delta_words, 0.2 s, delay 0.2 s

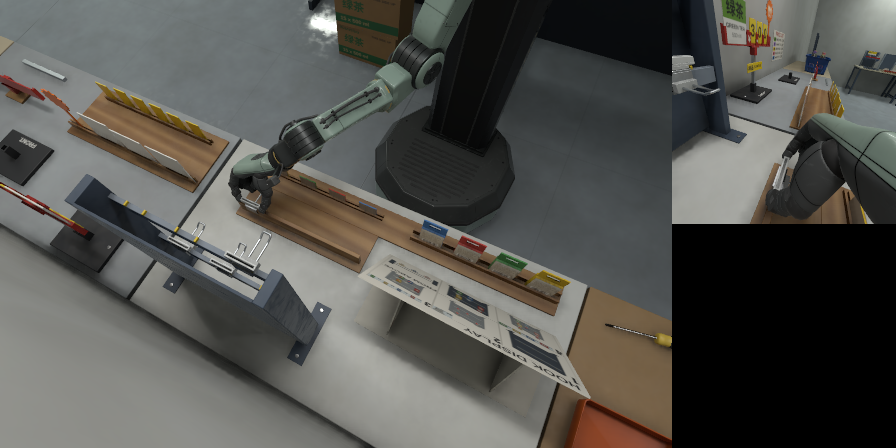R -300 929 475, -23 90 -38, -88 -2 48, 33, tips 20 20 148, 19 91 150, 8 52 85, -13 49 76. Base. Camera 997, -8 91 40, 100 8 0

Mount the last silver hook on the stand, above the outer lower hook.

R up 24 close 15t501520497i502480497m500500493r500501495 B500500500
